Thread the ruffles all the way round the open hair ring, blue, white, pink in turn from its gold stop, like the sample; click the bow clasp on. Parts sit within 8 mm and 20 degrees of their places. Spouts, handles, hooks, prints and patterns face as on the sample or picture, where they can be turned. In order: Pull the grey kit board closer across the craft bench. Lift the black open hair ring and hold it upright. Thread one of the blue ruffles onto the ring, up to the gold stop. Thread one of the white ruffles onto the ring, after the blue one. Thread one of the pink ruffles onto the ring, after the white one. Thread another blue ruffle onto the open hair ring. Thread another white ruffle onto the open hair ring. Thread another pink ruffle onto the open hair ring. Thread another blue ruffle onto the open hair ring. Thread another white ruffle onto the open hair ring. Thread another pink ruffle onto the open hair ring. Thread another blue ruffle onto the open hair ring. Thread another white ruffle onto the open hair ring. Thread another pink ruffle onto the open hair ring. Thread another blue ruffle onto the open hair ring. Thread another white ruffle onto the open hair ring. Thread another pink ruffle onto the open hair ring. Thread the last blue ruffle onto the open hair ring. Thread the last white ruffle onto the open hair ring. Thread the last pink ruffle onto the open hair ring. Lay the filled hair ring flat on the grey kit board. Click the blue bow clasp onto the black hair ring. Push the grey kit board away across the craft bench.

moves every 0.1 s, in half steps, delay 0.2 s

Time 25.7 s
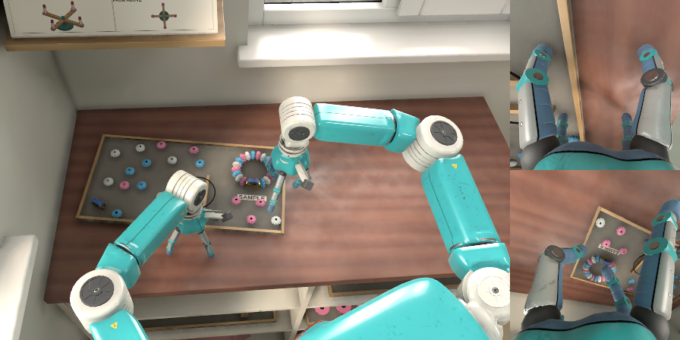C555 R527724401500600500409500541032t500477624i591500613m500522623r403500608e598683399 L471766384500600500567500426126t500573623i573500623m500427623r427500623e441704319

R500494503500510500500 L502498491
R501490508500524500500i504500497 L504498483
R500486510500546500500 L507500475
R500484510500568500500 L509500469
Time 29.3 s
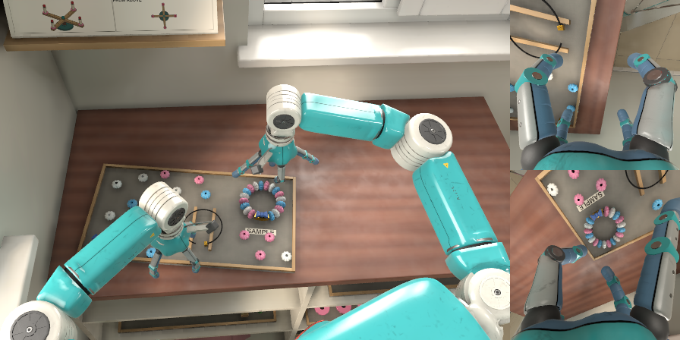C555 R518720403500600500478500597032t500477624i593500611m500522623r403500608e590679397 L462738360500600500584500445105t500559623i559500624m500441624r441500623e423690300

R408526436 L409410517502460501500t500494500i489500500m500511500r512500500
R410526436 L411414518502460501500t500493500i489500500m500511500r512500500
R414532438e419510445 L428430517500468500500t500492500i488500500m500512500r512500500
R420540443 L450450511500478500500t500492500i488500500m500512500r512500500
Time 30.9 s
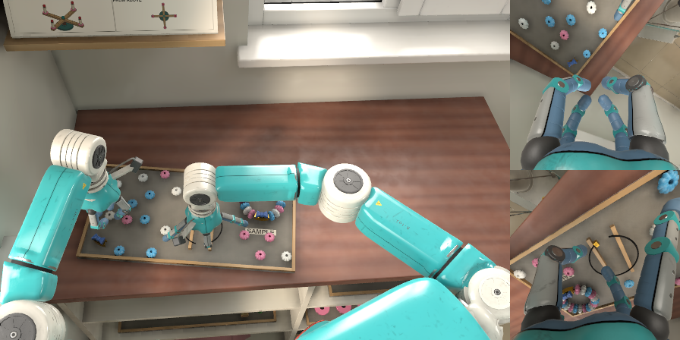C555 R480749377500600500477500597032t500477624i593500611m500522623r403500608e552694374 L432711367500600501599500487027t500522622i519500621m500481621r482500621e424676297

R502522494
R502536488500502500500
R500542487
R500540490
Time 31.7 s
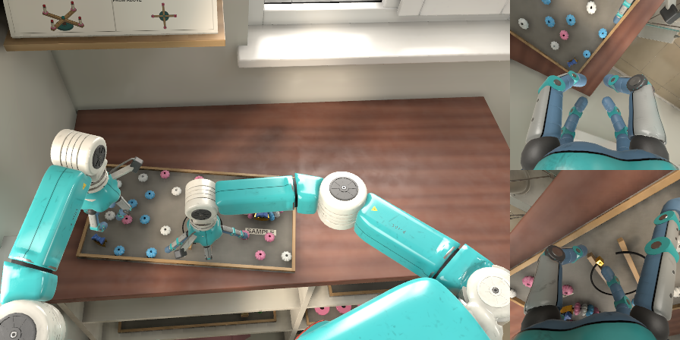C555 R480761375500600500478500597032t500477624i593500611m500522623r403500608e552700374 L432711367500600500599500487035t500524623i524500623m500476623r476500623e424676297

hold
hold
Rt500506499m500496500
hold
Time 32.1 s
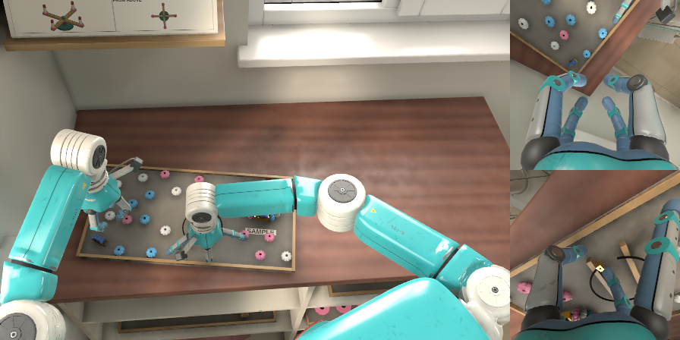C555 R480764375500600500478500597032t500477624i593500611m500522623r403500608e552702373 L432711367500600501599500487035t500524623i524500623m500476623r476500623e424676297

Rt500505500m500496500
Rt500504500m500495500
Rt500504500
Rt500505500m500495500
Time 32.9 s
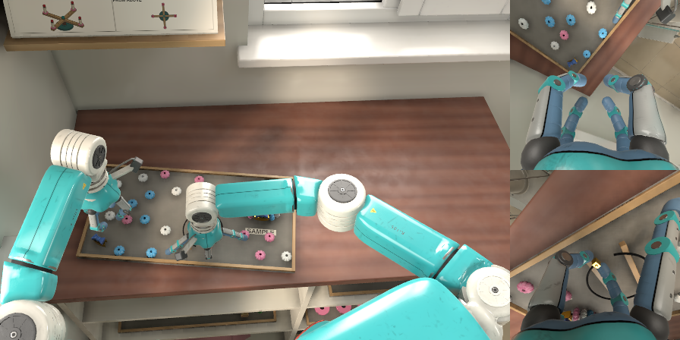C555 R480764375500600500478500597010t500489623i593500611m500512623r403500608e552702373 L432711367500600501599500487035t500524623i524500623m500476623r476500623e424676297

Rt500501499m500497498
Rt500507495i502500499m500488493r503500503
Rt500513491i499500501m500481487r505500504
Rt500515490i496500503m500479485r505500504
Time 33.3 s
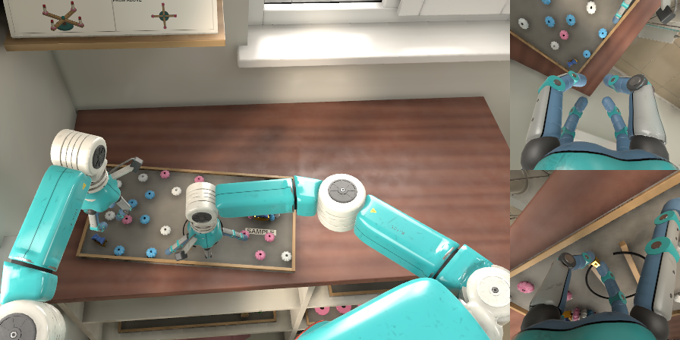C555 R480764375500600500478500597007t500490623i593500611m500511624r404500608e552702373 L432711367500600501599500487035t500524623i524500623m500476623r476500623e424676297

Rt500514491i494500504m500479486r505500504
Ri495500504r505500504
Ri494500504r505500504
Ri494500504r506500504
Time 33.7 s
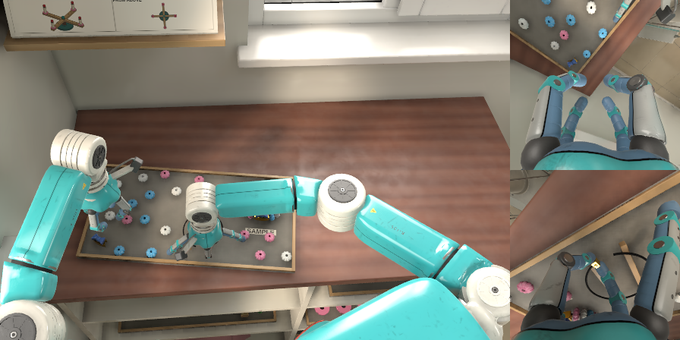C555 R480764375500600500478500597004t500491622i589500615m500509622r410500614e552702373 L432711367500600501599500487035t500524623i524500623m500476623r476500623e424676297

Rr506500504
R501490498i496500503r505500503 L507498501500500497500
R501470498i496500502m500480487r505500503 L525500504502498488500
R503446500i498500501 L545504511503496477500
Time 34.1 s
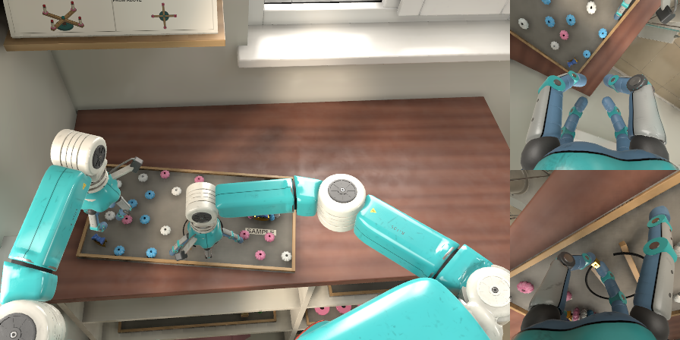C555 R480764375500600500478500597004t500491622i583500619m500509622r417500618e552702373 L433711367501600500599500487035t500524623i524500623m500476623r476500623e424676297

R507426498t500511494m500484490r503500502 L566508514503496467500
R523416500496500499500t500506497i498500501m500490495 L577510518506494461500
R557418505484494495500m500491496r501500500 L583510521507494457500
R589428510472490490500r499500499e567474561 L583510521507494457500
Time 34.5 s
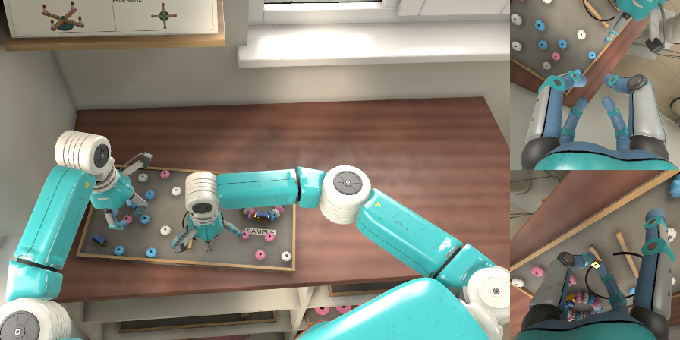C555 R482750376500600499478501597005t500491622i580500620m500509622r420500620e555695377 L446713371523597504597478490035t500524623i524500623m500476623r476500623e424681300

R611438512466488488500t500507496m500489494r499500499 L585512522507494457500
R619442511464486487500t500509495m500486492r502500501 L583512521507494457500
R624444512464486487500t500510494m500484490e590488551 L585512519507494457500
R621446512464486487500t500512493m500482488e593462541 L585512519507494457500
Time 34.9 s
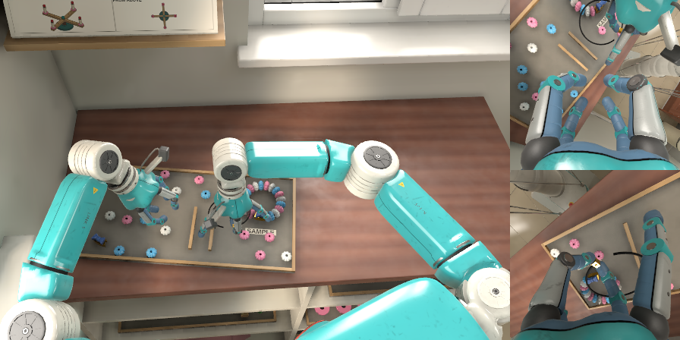C555 R504736378509597477470525592005t500491622i579500621m500510623r420500620e572691390 L465716376552585510585448493035t500524623i524500623m500476623r476500623e424690302

R621446512464486487500t500513492m500480487e591452534 L585512519508494455500
R612450510466488488500t500514491m500479486e582462522 L585512519507494457500
R585460506472492490500e561474513 L585512519507494457500
R556474504482494493500e539480506 L583514521507494457500
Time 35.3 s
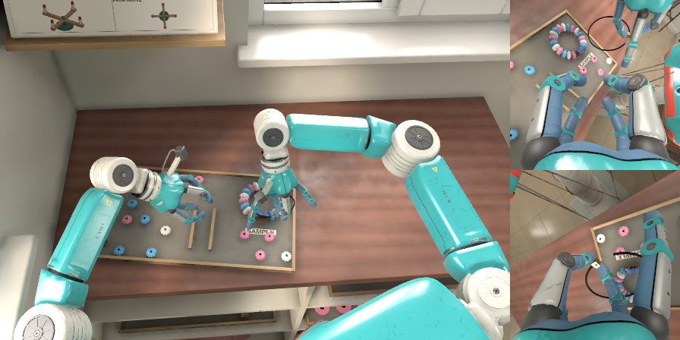C555 R527726380519588457465547581005t500491622i579500621m500509622r422500621e587685396 L481718380574566516567426493035t500524623i524500623m500476623r476500623e425699303

R526488500t500511494m500483490r501500500e517486501 L582516519507494457500
R507494501497500498500t500506497i499500500m500490495 L580512518507494459500
R501496498t500505497m500491495r501500500 L567506515505494465500
Rt500506497i499500500r501500500 L548506510504496475500
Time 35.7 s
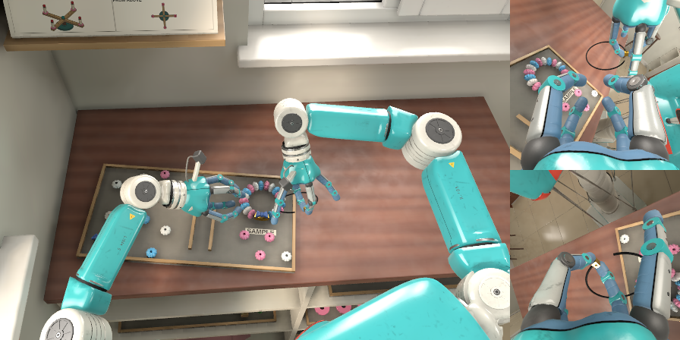C555 R537721381524582448465557574005t500491622i578500621m500510623r424500622e596680398 L502721385591535522538408492035t500524623i524500623m500476623r476500623e432718306

Ri498500501 L523502503503498487500
hold
L501498498
hold
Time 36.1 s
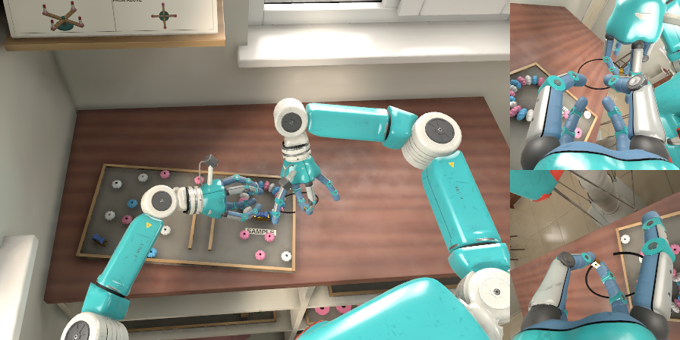C555 R537721380524582448465557574006t500491623i576500622m500510623r425500622e596680398 L508722387594523525526404491035t500524623i524500623m500476623r476500623e435724307

L506500499
Rt500505497m500492496 L520504503497502500500
Ri501500499r499500500 L535508508494502498500
Ri502500499m500493496r498500499 L544512509
Rt500505498r498500499 L547512509497500497500
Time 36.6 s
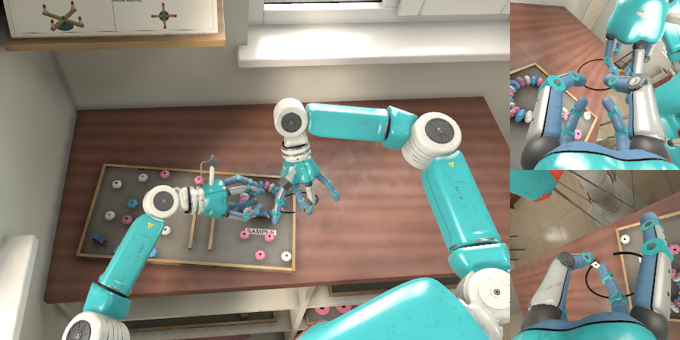C555 R537721380524582448465557574006t500491622i576500622m500510623r425500622e596680398 L511723388594524524526404492035t500524623i524500623m500476623r476500623e437724309

Ri503500499r498500499 L544508509
R501496498500500503500i502500499r498500499 L533504506
R503496500497506507500i502500499m500493497r498500499 L519502502
R503498500494510513500
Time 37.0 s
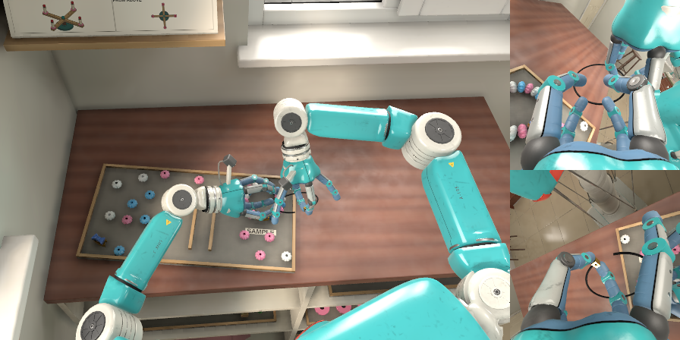C555 R537721380524582448465557574006t500491623i578500621m500510623r422500621e596680398 L520725390595523523525403494035t500524623i524500623m500476623r476500623e442726312

R506498499491514518500
R506498499490516522500
R506498499488520524500
R506498499487522528500t500503498i501500499m500492496r498500499
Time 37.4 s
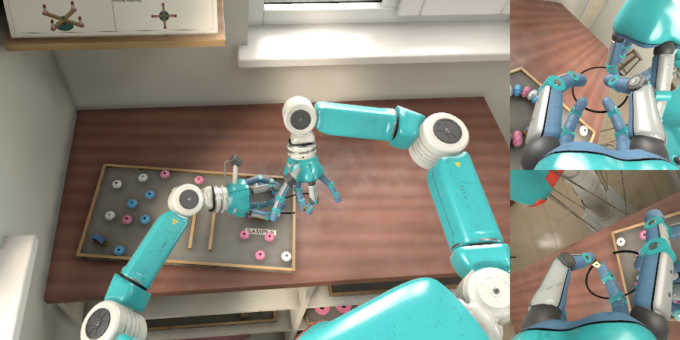C555 R537721381513581443465557574006t500491623i579500620m500511623r421500620e602682399 L521726390595523523525403494035t500524623i524500623m500476623r476500623e443726313

R506498499486522530500
R506500499485522532500
R506500499484524533500
R506500499484526533500
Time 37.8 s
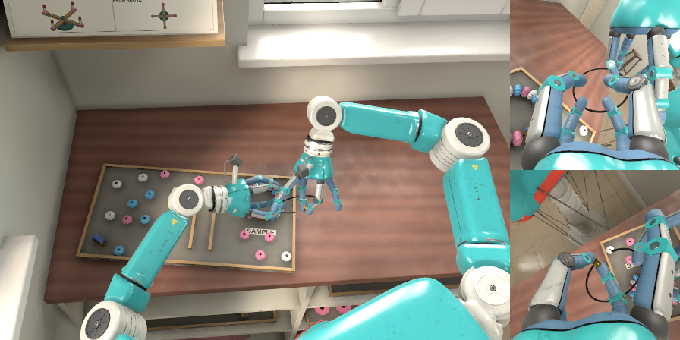C555 R538721381487576436465557574006t500491622i580500620m500511623r420500619e615686400 L521726390595523523525403494035t500524623i524500623m500476623r476500623e443726313

R506500499484526533500
R505500497484526533500e571530482
R505500497487524533500
R504500498485524532500
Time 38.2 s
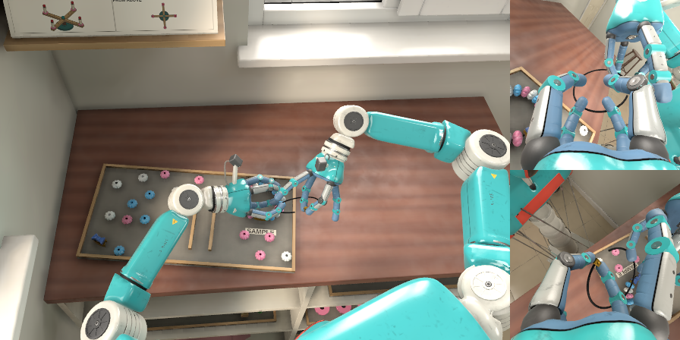C555 R538722381454559433465557574006t500491622i580500619m500511623r419500619e634695397 L521726390595523523525403494035t500524623i524500623m500476623r476500623e443726313

R504502498486522530500
R504502498487520528500e544546477
R504500495487518526500e537554476
R502500497490516522500e529556477
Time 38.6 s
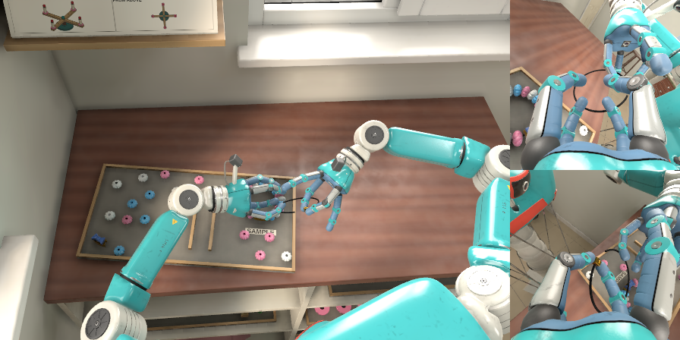C555 R538722381432539438465557574006t500491622i580500619m500511623r419500619e645704393 L521726390595523523525403494035t500524623i524500623m500476623r476500623e443726313

R502500497491514518500e520556478
R502500497493512515500e516548480 L497494498
L488492493
L477488487
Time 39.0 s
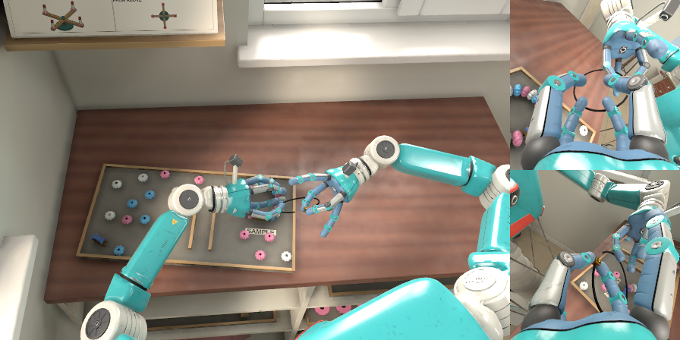C555 R538722381421524444465557574007t500491622i580500619m500511623r419500619e650712389 L521726390595523523525403494035t500524623i524500623m500476623r476500623e443726313

L461482482
L455478479e468486477
L463482483
L474488487
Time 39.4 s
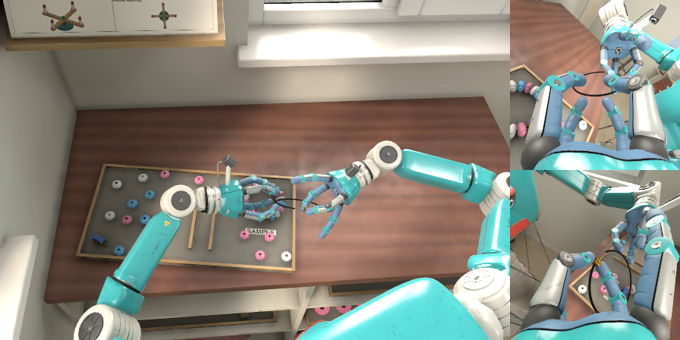C555 R538722381418521446465557574006t500490623i580500619m500510623r419500619e651715388 L515723388595523523525403494035t500524623i524500623m500476623r476500623e437724309

hold
L498496496
hold
L501496498
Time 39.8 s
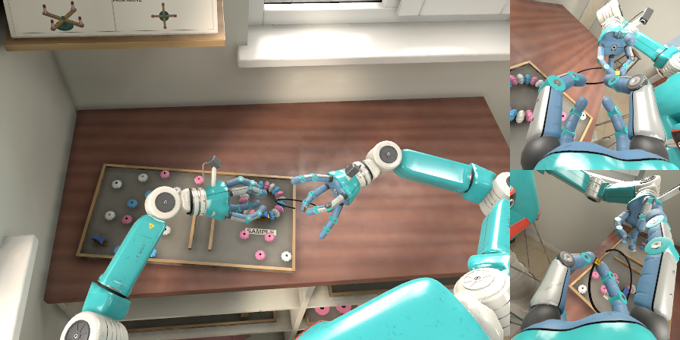C555 R538722380419521446465557574006t500490623i580500619m500510623r419500619e651715388 L510721386595523523525403494035t500524623i524500623m500476623r476500623e435723307

hold
hold
hold
L503496500
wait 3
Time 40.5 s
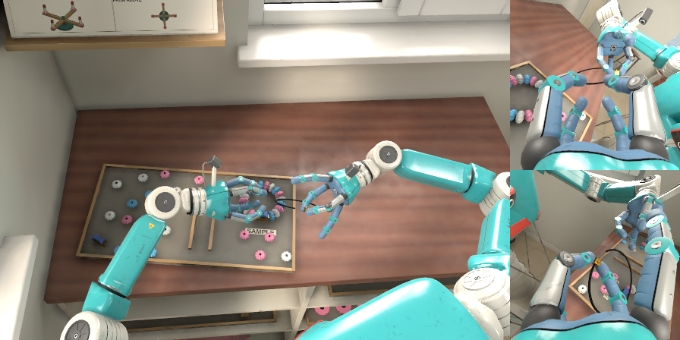C555 R538722380419521446465557574006t500490623i580500619m500510623r419500619e651715388 L510721386595523523525403494035t500524623i524500623m500476623r476500623e435723307

B500500498
B502500490
B504500475
B506499459
L503498500 B508498447
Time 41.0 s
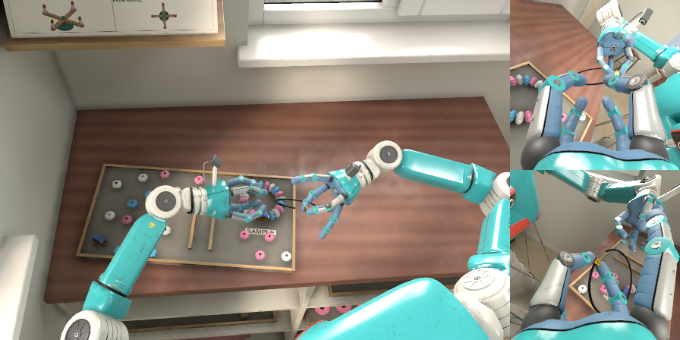C555 R539722381418521446466557575006t500490623i580500619m500510623r419500619e651715387 L511721386595523523525403494035t500524623i524500623m500476623r476500623e435723308

R502498501 B510496440
L502500501500502500500 B511494436
R503498499 B511492436
B510489444
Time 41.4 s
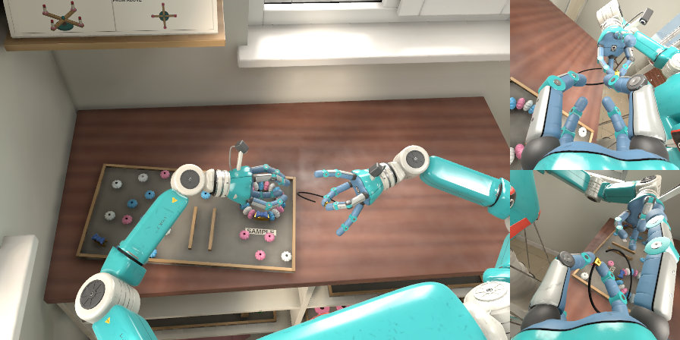C555 R552722385411521460478557579006t500490623i580500619m500510623r419500619e664715373 L526721394597523507523403490035t500524623i524500623m500476623r476500623e439723329

B509487451
B508485461
B506483472
B503481487
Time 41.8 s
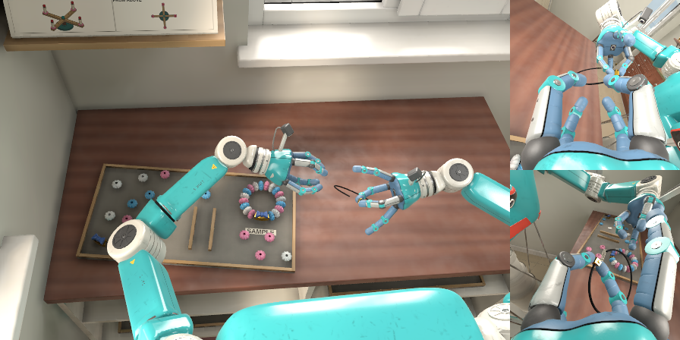C555 R571722387404521480495557582006t500490623i580500619m500510623r419500619e678715352 L547721402596523486520403485035t500524623i524500623m500476623r476500623e448723358

R497496497 L496496499500498500500 B501480496
hold
hold
R500498500 L500498498
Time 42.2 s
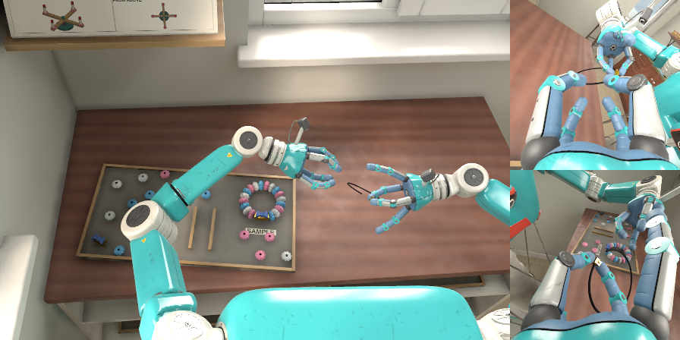C555 R576722388403521486500557582006t500490623i580500619m500510623r419500619e681715346 L553721405595523480520403484035t500524623i524500623m500476623r476500623e452723366

hold
hold
hold
hold
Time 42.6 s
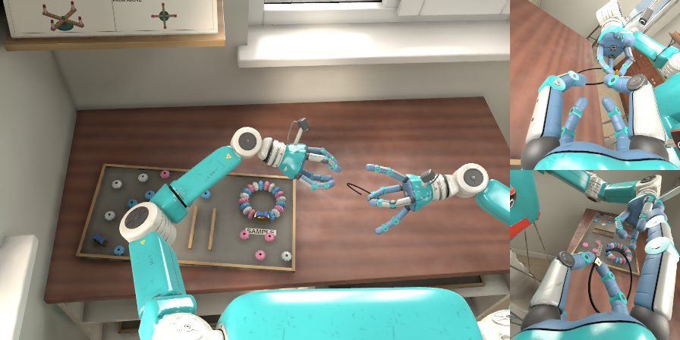C555 R576722388403521486500557582006t500490623i580500619m500510623r419500619e681715346 L553721404595523481520403484035t500524623i524500623m500476623r476500623e451723365

hold
hold
B500500500 E501499
E513486
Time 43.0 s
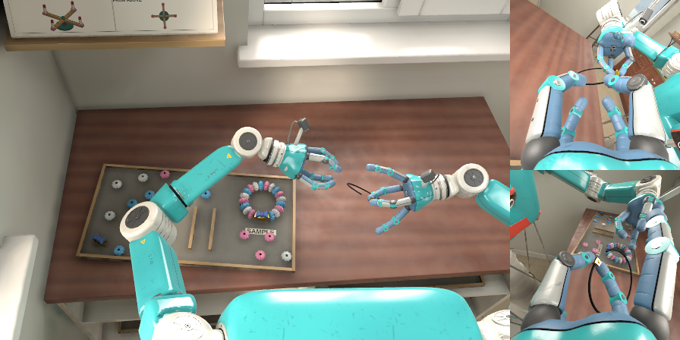C555 R576722388403521486500557582006t500490623i580500619m500510623r419500619e681715346 L553721404595523480520403484035t500524623i524500623m500476623r476500623e452723366

E533466
E548451
R498498499 L498498499 E544455
hold
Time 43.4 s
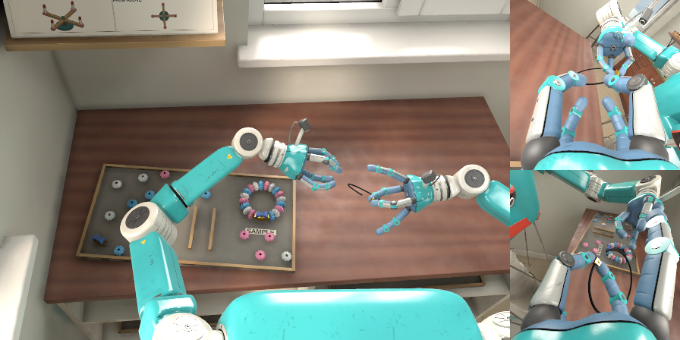C555 R576722387403521486501557582006t500490623i580500619m500510623r419500619e681715345 L553721404595523480520403484035t500524623i524500623m500476623r476500623e452723366

hold
hold
hold
hold
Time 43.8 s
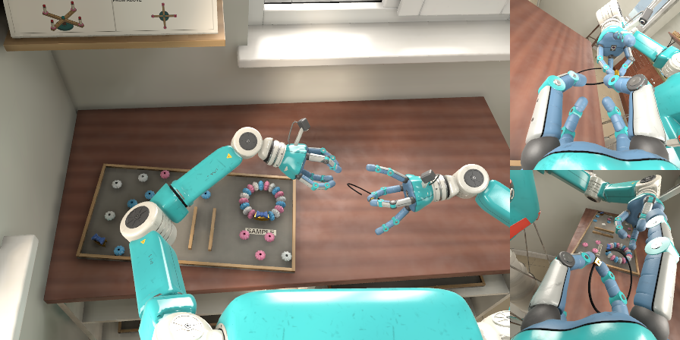C555 R576722388403521486501557582006t500490623i580500619m500510623r419500619e681715346 L553721404595523480520403484035t500524623i524500623m500476623r476500623e452723366

hold
hold
Le495488502
Le484466506
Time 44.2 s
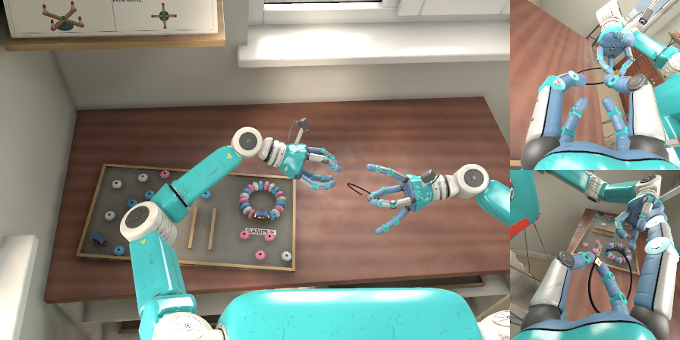C555 R576722388403521486500557582006t500490623i580500619m500510623r419500619e681715346 L553721404595523480520403484035t500524623i524500623m500476623r476500623e452723366

Le480448510
Le482446510
Le485444509
Le491444509
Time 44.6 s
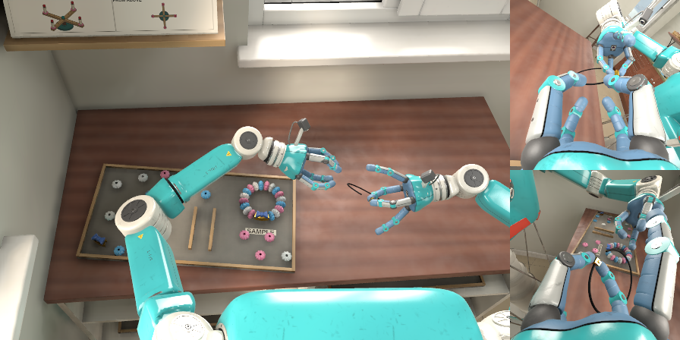C555 R576722388403521486500557582006t500490623i580500619m500510623r419500619e681716346 L553721404595523480520403484035t500524623i524500623m500476623r476500623e449717367

Le493448506
Le497448505
Le498450504
hold
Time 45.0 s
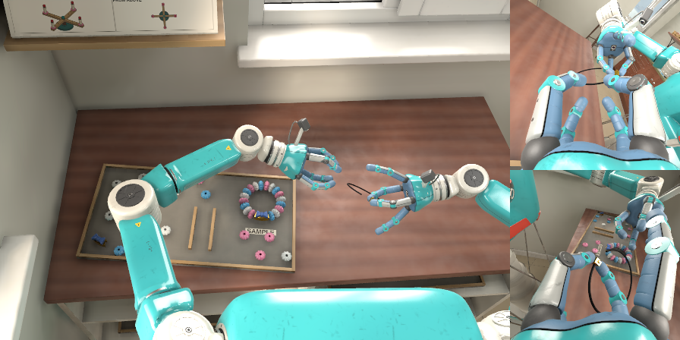C555 R576722388403521486500557582006t500490623i580500619m500510623r419500619e681715346 L553721404595523480520403484035t500524623i524500623m500476623r476500623e447702369

hold
hold
hold
R501496498 L479492502504502506500t500499500i499500500m500501500r501500500
